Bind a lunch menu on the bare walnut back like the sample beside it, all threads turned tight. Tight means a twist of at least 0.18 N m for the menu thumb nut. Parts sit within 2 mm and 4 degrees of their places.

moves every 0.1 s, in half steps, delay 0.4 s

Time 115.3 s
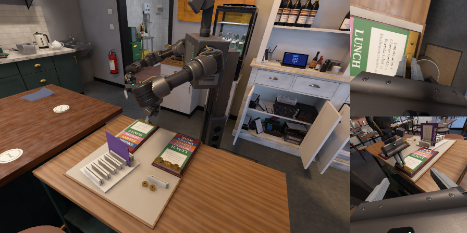C532 R438637532535535413408495461110e460592639 L464663495469594516545500589024e477579427

L506456496500498498500
L507444480500494498500
L510444452498488498500
L511456422498482500500
L512472399500478498500e572466393
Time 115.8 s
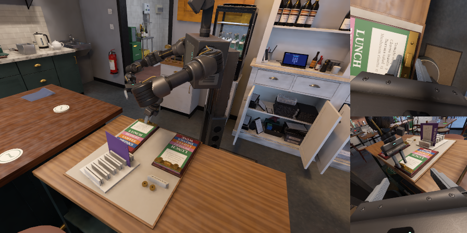C532 R438637532535535413408495461110e460592639 L464660495469594516545500589038e476576427

L514488389500476498500e590478386
L514494387500476498500e602484392
L514498387498476500500e610492398
R502502506 L516500387498476500500e618492407
R504502506 L520504391498474500500e619492415
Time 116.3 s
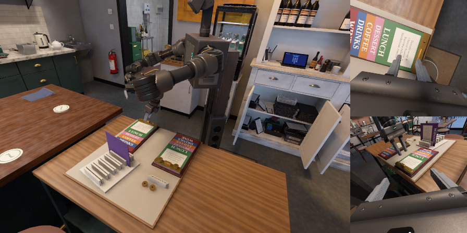C532 R438638532535535413408495461110e460592639 L465649477468594512532499595038e486565410

L520504389500474500500
L520504389500474500500
R502500502 L520504387498476500500
L522508385498474500500
L520508385498474500500
